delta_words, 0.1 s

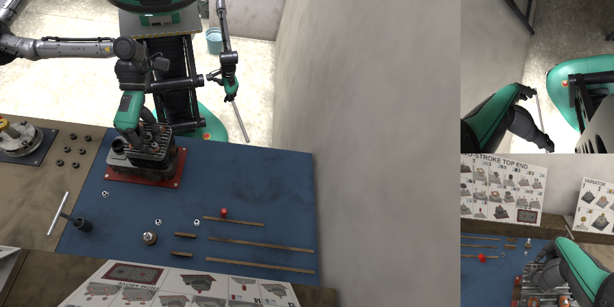R -164 553 327, 37 90 -24, -44 -5 -89, 11, tips 15 28 124, 15 65 125, 7 44 72, -10 40 66, -22 40 58. L 6 886 834, -40 76 52, -57 -65 51, 96, tips 15 12 123, 21 -106 124, 4 -106 125, -13 -107 122, -28 -104 102. Base. Camera 1522, 5 87 48, 100 -6 0

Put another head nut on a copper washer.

R up 1 close 1t500500500i500500500m499500501r500500500l501499501
